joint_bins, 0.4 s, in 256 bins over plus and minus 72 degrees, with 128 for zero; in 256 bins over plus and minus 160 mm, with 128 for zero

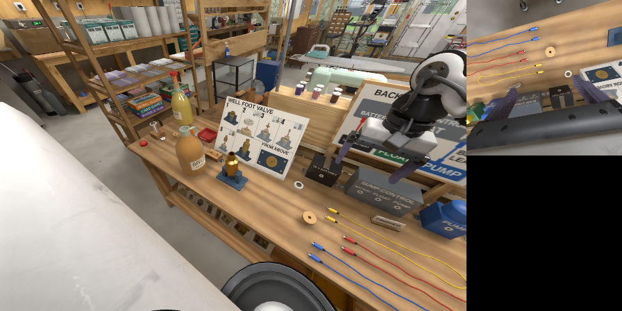R joints 73 112 -69 108 -62 101 -137, 647 -90 309, 0 0 -100, 0 100 0, 110. Torso joints 597. Base. Camera 239 46 612, 59 40 -70, 56 -83 0

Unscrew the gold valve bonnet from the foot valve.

128 128 128 128 128 128 128 255 128 135 191 128
